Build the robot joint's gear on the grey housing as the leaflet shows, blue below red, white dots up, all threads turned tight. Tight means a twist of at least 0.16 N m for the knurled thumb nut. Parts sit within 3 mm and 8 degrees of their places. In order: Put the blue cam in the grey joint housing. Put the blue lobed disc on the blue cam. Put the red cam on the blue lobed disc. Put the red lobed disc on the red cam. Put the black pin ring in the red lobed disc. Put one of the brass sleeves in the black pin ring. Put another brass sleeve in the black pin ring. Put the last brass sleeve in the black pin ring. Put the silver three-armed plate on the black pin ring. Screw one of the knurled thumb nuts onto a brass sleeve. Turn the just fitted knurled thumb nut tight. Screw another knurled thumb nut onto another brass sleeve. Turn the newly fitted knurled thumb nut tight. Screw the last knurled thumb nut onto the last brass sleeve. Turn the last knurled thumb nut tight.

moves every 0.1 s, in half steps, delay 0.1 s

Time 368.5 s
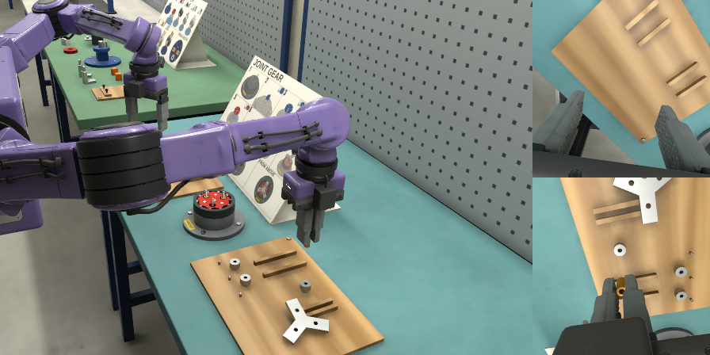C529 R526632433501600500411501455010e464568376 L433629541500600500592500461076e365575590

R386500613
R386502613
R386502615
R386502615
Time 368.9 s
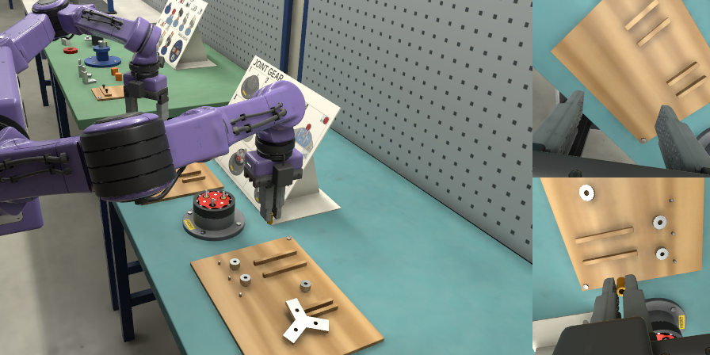C529 R507632452501600500411500455010e465566380 L433629541500600500592500461076e365576590

R386502613
R391500612
R397502604
R417514584
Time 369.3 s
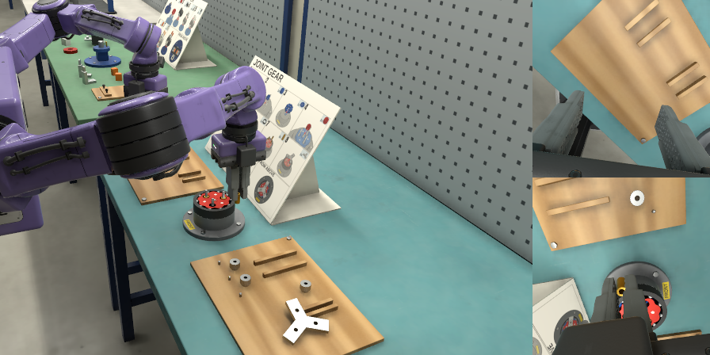C529 R493632467501600500411500455010e468563389 L433629541500600500592500461076e365576590

R439526561
R463532535
R483528517
R494520505
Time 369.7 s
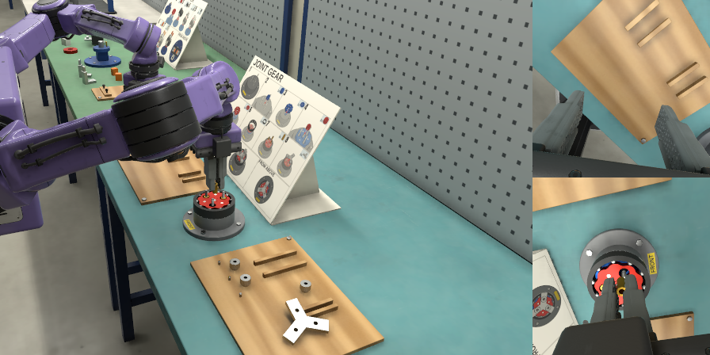C529 R480634480500600500411500455010e470563398 L433629541500600500592500461076e365576590

hold
hold
hold
hold
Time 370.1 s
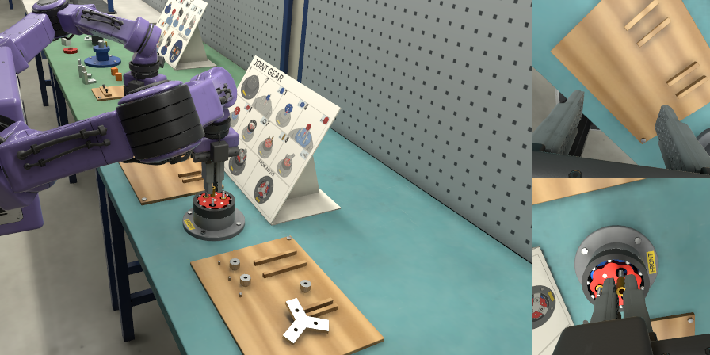C529 R479637480500600500411500455010e471564399 L433629541500600500592500461076e365576590

R500506500
R502510500
R502514500
R502518500
R500520498502500502500
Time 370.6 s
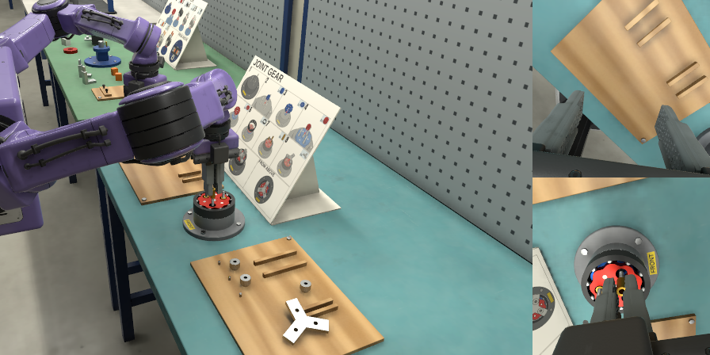C529 R479638480500600500411500455010e471564399 L433629541500600500592500461076e365576590

R500522496504500502500
R502522496
R502520498
R500522498
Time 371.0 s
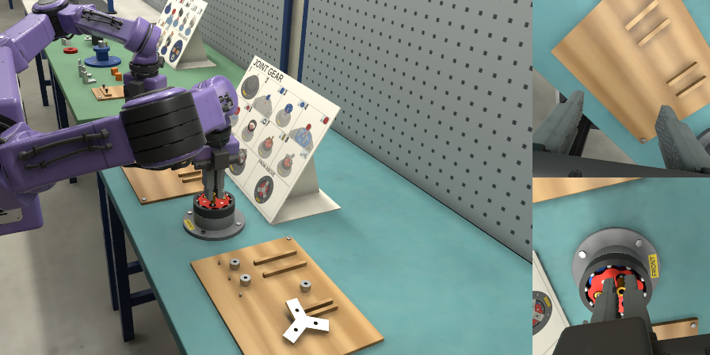C529 R479641480499600501411500455010e471566398 L433629541500600500592500461076e365576590

R500522500496500498500
R500522500
R500518500
R500514500
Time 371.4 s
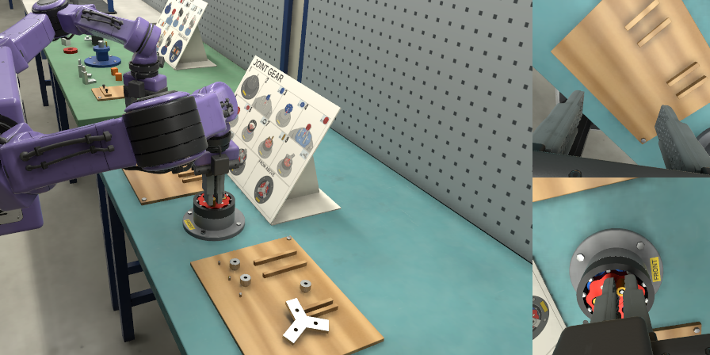C529 R479644480499600501411500455010e472567399 L433629541500600500592500461076e365576590

hold
hold
R500502500
hold
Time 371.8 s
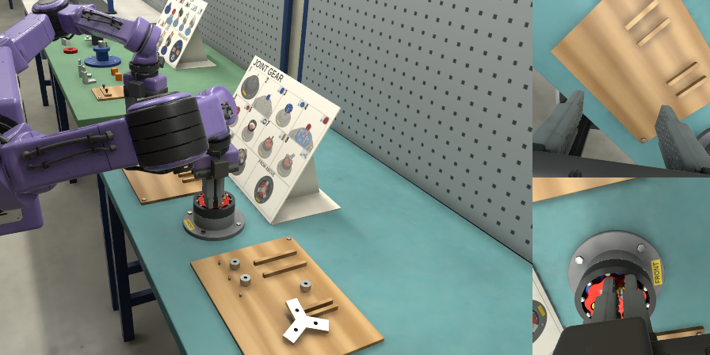C529 R479646480500600500411500455010e472568400 L433629541500600500592500461076e365576590

hold
R500500500498500500510
R500500500498500500506
hold
hold
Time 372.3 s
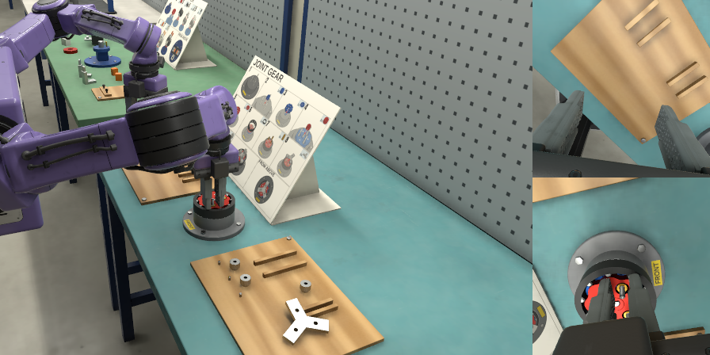C529 R479646480500600500411500455016e472568400 L433629541500600500592500461076e365576590

R500488500
R500468500
R507450491
R518438471
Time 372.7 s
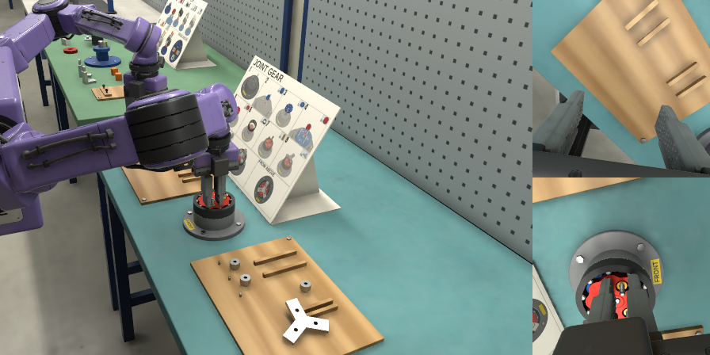C529 R479644480500600499411500455016e472567400 L433629541500600500592500461076e365576590

R535446441500502500504
R553466410
R567488387
R576504374
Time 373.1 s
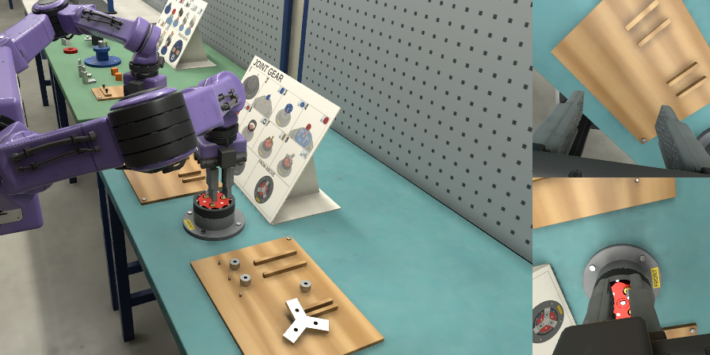C529 R485636472500600500410500456020e470564393 L433629541500600500592500461076e365576590

R581510370500500500504
R581512368
R581514368
R581514366
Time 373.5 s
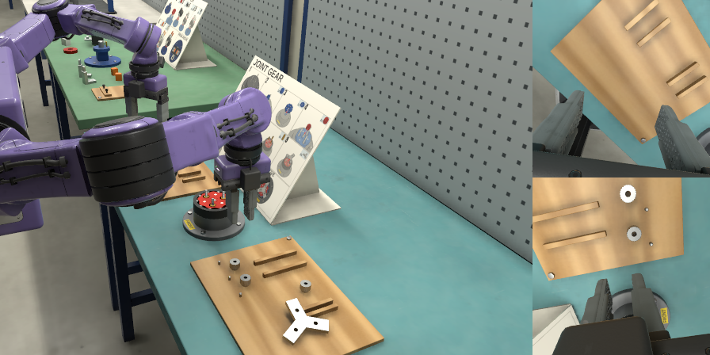C529 R497637453500600501410500456024e465568378 L433629541500600500592500461076e365576590

R581514366498502500505
R583514366
R581514366
R581516368
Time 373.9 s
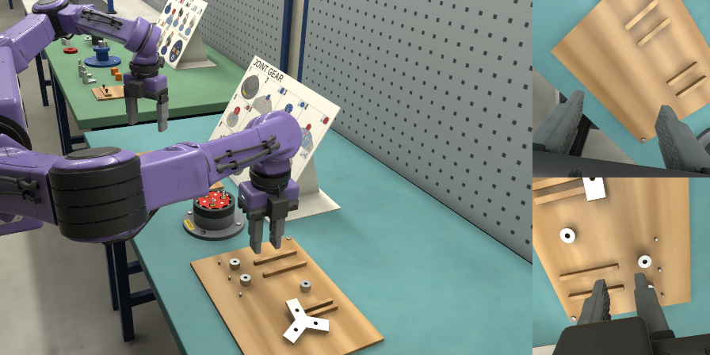C529 R507639436500600501410500456029e460572367 L433629541500600500592500461076e365576590

R574524378498500500503
R563538397
R546552421
R530560448
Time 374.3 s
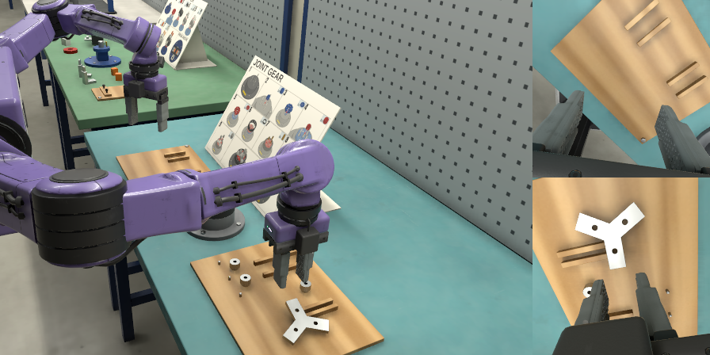C529 R519642418500600501410500457032e457576362 L433629541500600500592500461076e365576590

R519554469
hold
hold
R500506498
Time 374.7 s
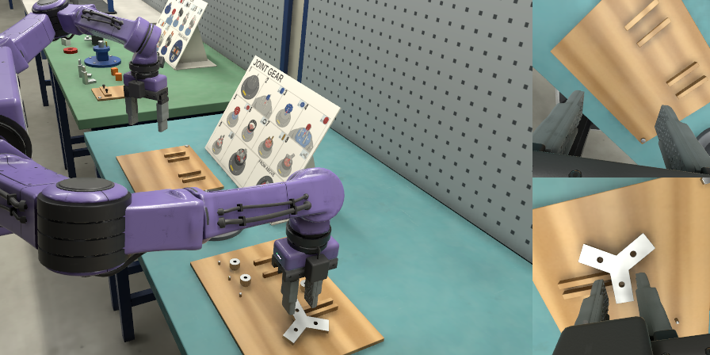C529 R523651411500600500410500456032e457579361 L433629541500600500592500461076e365576590

hold
hold
hold
R500504506517502507500
R497510510531502515500
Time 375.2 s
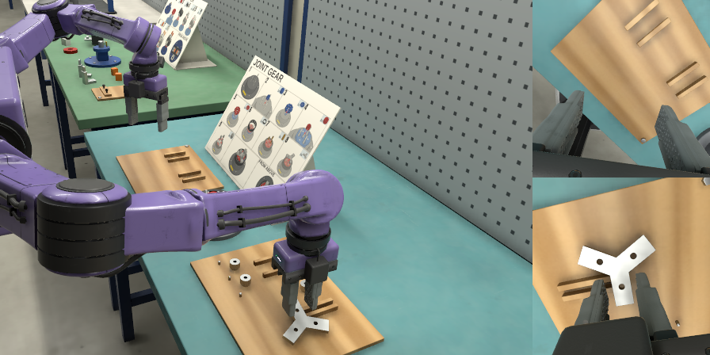C529 R523651411500600500410500456032e457579361 L433629541500600500592500461076e365576590

R497518512537502517500
R497522512533502515500
R497524510
R497520508512500505482
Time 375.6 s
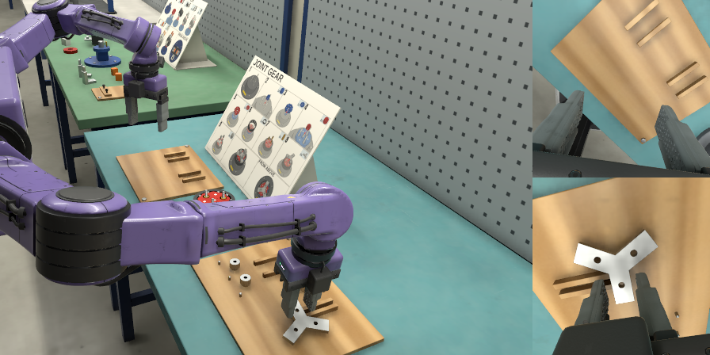C529 R522653412493599515410500457032e457582360 L433629541500600500592500461076e365576590

hold
hold
hold
hold
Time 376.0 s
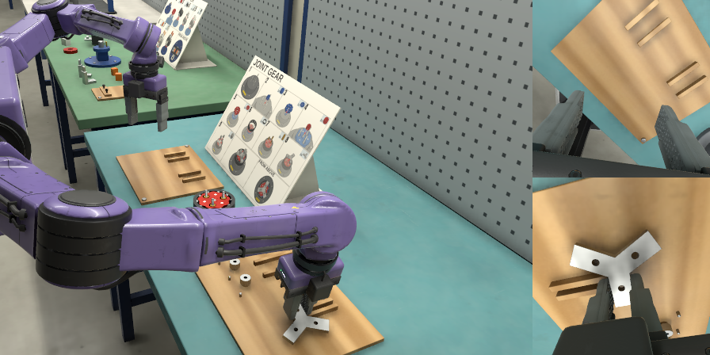C529 R522655413491598519410500457021e457582361 L433629541500600500592500461076e365576590

R498506502502500500490
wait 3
R498506502502500502510
R498506502502500502508
hold
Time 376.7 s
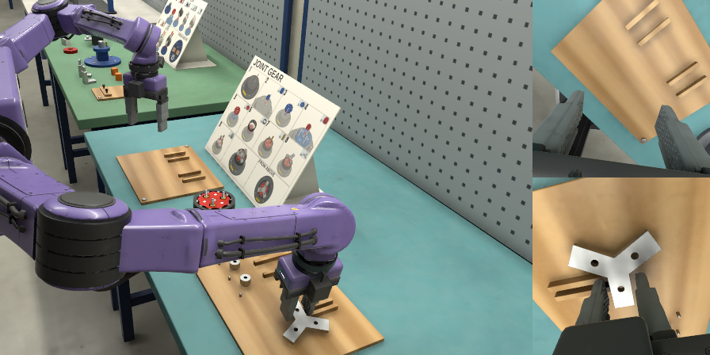C529 R522656413491598520410500457030e457583360 L433629541500600500592500461076e365576590

R500500500500500500500
hold
hold
hold
hold
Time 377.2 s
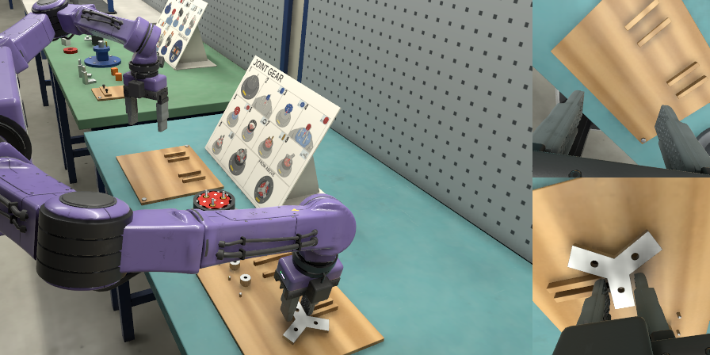C529 R522656413490598520410500457029e457583360 L433629541500600500592500461076e365576590

hold
R500498500500500500485
hold
hold
hold
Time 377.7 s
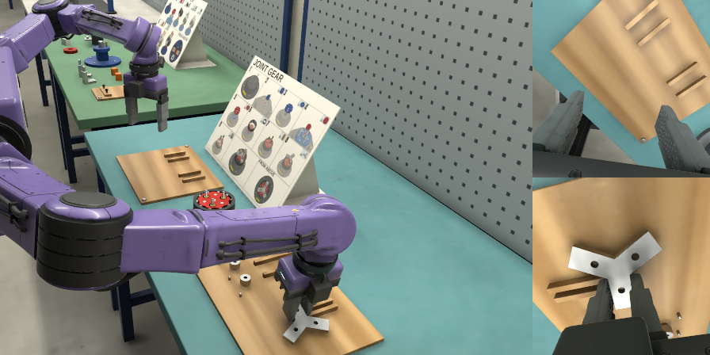C529 R522656413490598520410500457021e457583360 L433629541500600500592500461076e365576590

hold
R500500500500500500490
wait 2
R500484494481500490500
R503462490463500483500
R503428490459494481500
R500402498469488483500
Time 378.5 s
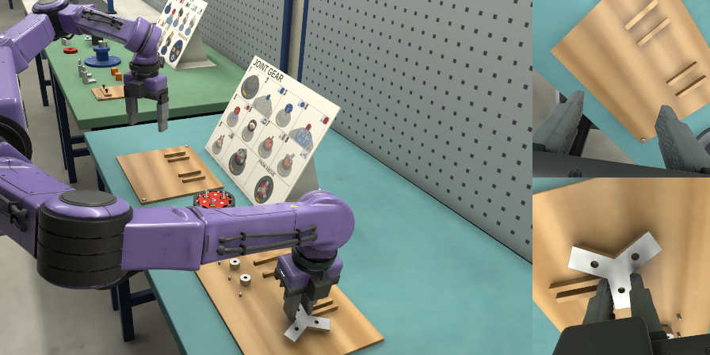C529 R522654412493599514410500457021e457582361 L433629541500600500592500461076e365576590

R486394521483482491500e498468506
R470402550490478495500
R449430582496476500500
R433460607498474500500
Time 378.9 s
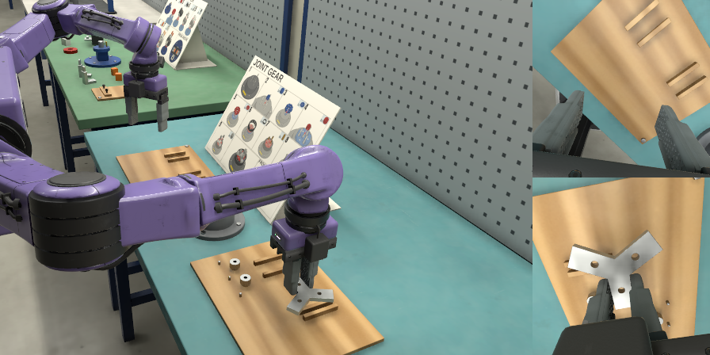C529 R522642413500600501412500452021e456577361 L433629541500600500592500461076e365576590

R422482624500474500500
R417494632500476500500
R417498634502476500500
R417500634502476500500
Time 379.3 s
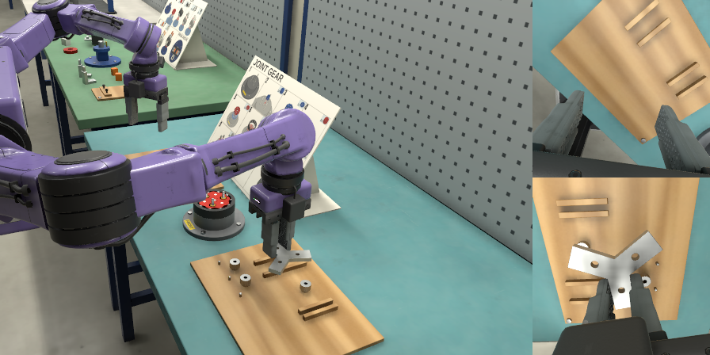C529 R512635429500600499419500441021e459572366 L433629541500600500592500461076e365575590

R415500634502476502500
R415500636502476500500
R415500636502476502500
R415500636502476500500
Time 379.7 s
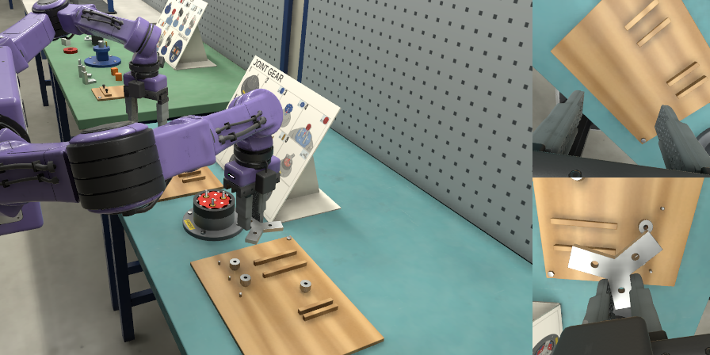C529 R498635451500600499428500431021e464567376 L433629541500600500592500461076e365575590

R415500636502476500500
R415500634502478500500
R417500632502478500500
R424502622502480502500
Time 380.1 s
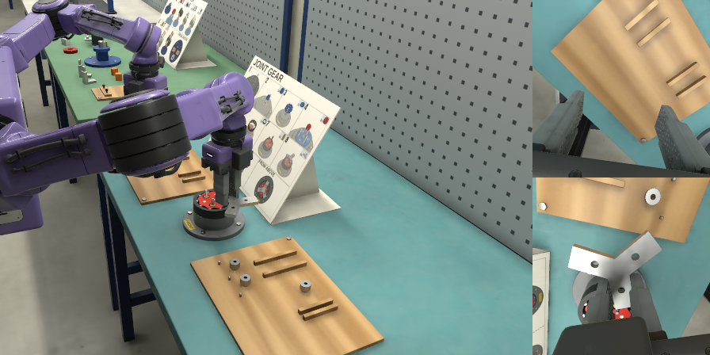C529 R486635471500600499437500422021e468563391 L433629541500600500592500461076e365575590

R438514599502482502500
R456524571
R475530540502492500500
R488528519
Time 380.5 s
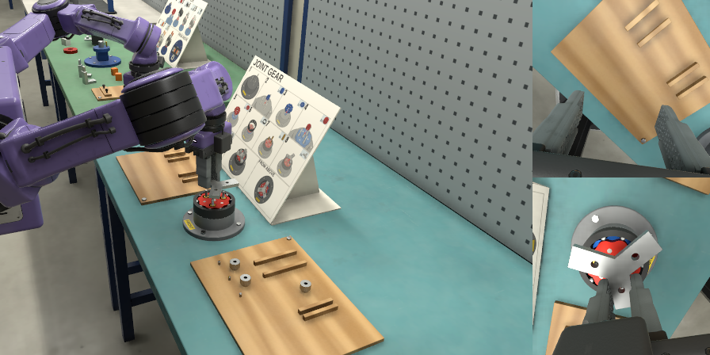C529 R476637487500600499445499417021e471562406 L433629541500600500592500461076e365575590

hold
R498510502
hold
hold
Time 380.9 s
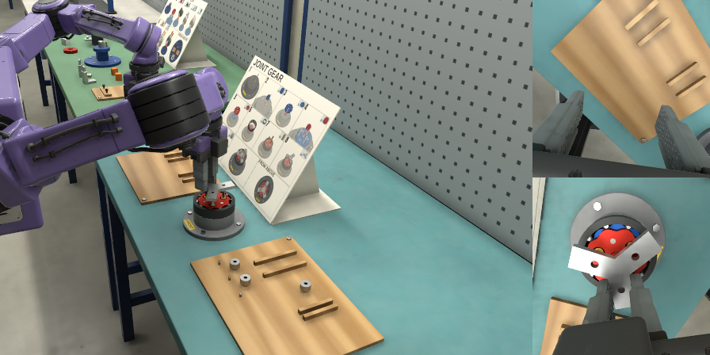C529 R475640489500600500446500416021e472563408 L433629541500600500592500461076e365575590

hold
R502506500
R502510500
R502516500
R500518500
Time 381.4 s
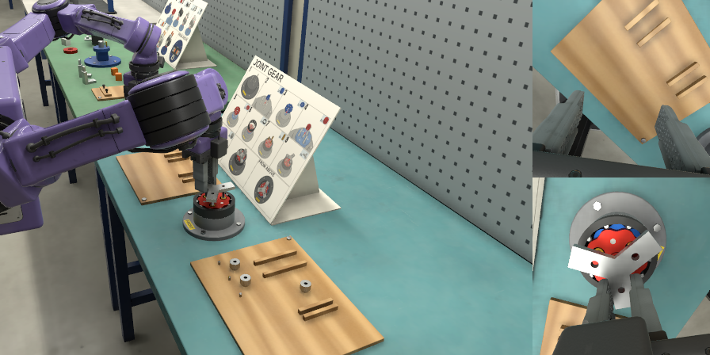C529 R475641489500600500446500416021e472564408 L433629541500600500592500461076e365575590

hold
hold
hold
hold
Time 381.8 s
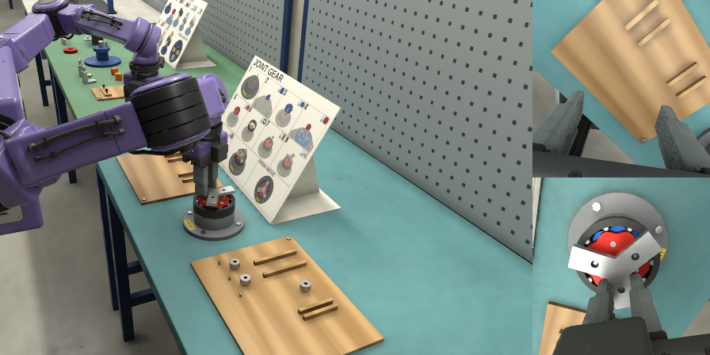C529 R475643489500600500446500416021e472565409 L433629541500600500592500461076e365575590

R500510500
R500518500
R500520500
R500514500500498500510
R500506500500498500508
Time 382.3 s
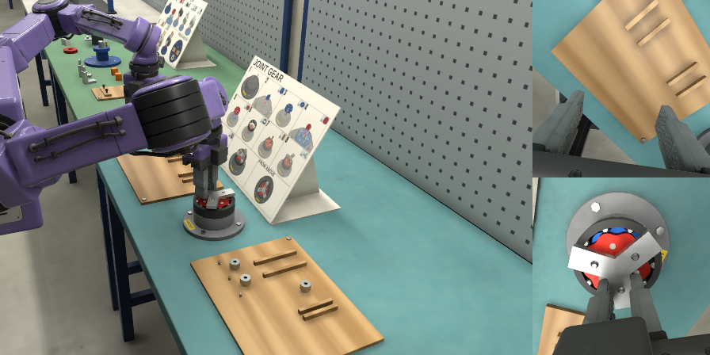C529 R475645489500600500446500416021e472566409 L433629541500600500592500461076e365575590

R500500500
R500480500500500500500
R500460496
R510442477500498500500
